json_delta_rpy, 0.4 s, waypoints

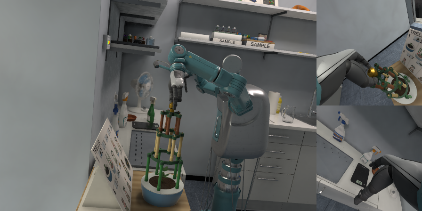R 411 -291 347, 0 0 -100, 100 0 0, 96, tips 15 -12 123, 21 106 124, 4 106 125. L 434 621 407, 0 0 -100, 26 -97 0, 21, tips 16 -22 124, 15 -73 125, 7 -44 74. Base. Camera 431 1641 607, 6 -98 -20, -99 -8 12

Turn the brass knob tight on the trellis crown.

{"right": {"position": {"x": 0.1, "y": 0.3, "z": 0.1}}, "left": {"position": {"x": -0.5, "y": 0.4, "z": -0.5}, "rotation": {"roll": 0.1, "pitch": -0.1, "yaw": 3.2}, "thumb": {"thumb_x": 0.1, "thumb_y": 0.3, "thumb_z": 0.0}, "index": {"index_x": 0.0, "index_y": 1.0, "index_z": 0.0}, "middle": {"middle_x": 0.0, "middle_y": -0.1, "middle_z": 0.2}}}
